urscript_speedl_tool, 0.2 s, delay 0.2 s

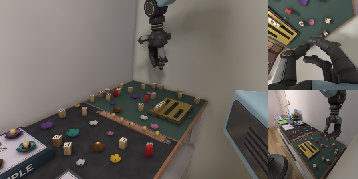R 149 216 926, 19 98 11, -21 -7 98, 33, tips 0 -22 176, 30 -8 165, 0 34 178, -30 -20 148. Base. Camera 394, 2 37 93, 100 -6 0

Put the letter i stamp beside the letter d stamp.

speedl(in_tool([0.008, 0.104, 0.027, 0.14, -0.15, 0.46]), a=5)
rq_move(200)
set_thumb([0.000, 0.000, 0.000])
set_index([0.000, -0.007, -0.015])
set_middle([0.000, 0.000, 0.000])
set_ring([0.000, -0.004, -0.016])
set_base([0.000, 0.000, 0.00])
